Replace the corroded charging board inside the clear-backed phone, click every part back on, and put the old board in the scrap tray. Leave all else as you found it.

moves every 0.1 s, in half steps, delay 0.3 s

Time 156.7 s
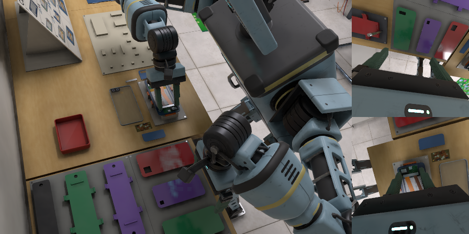C551 R516704422517591461407501462046e475660514 L536677340499600500464499593110e598652303

R497490503
R490480509
R478476522e506486532
R465476535500498500500e510488552
R449480550e517496569
R437486561500498500500e523502582
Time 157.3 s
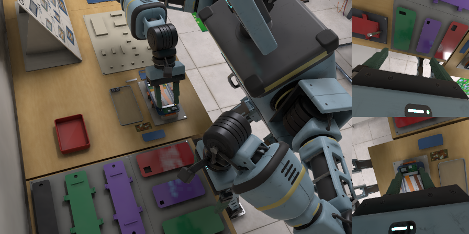C551 R514702424516591461407501462046e475658517 L536677340499600500464499593110e598652303

R433494566500498500500
R433500566500498500500
R433508566
R435514562500498500500
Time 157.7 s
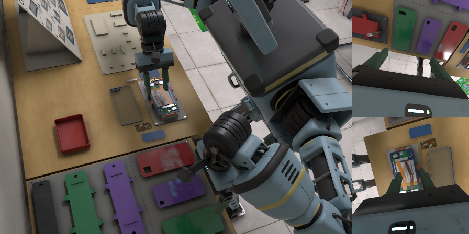C551 R502698435517590461408500461046e480658534 L536677340499600500464499593110e598652303

R446522554
R458528543502498501500
R475526525
R489520509
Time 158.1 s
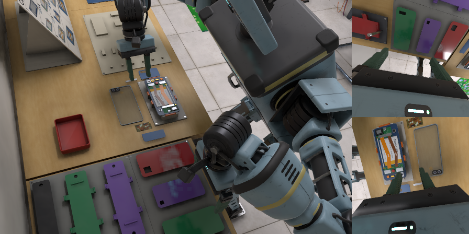C551 R488700449517590460408500460046e487662548 L536677340499600500464499593110e598652303

R495512503
R499506502
hold
R501502498
